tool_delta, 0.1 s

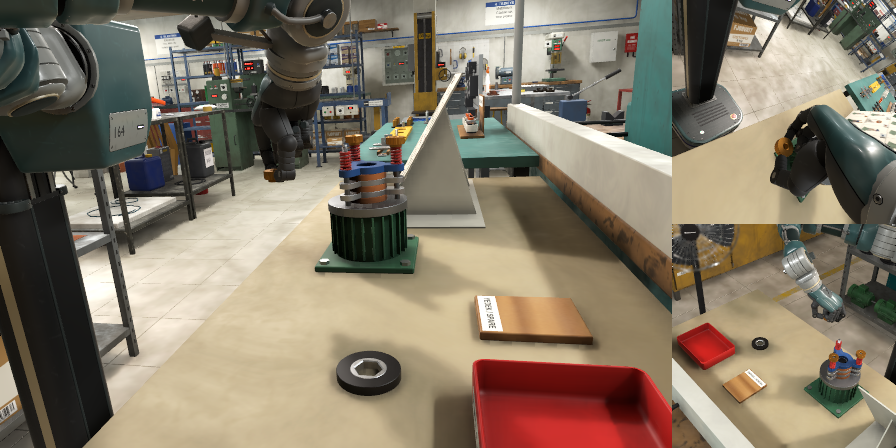R -78 115 595, 0 100 -1, -36 1 93, 11, tips 18 29 106, 17 65 108, 7 44 64, -10 41 57, -21 41 52. Base. Camera 264, -2 28 96, 100 7 0

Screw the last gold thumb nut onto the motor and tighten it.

R475512468499501444498t500500499i501495498m500501502r499500502l500499502 B500500500
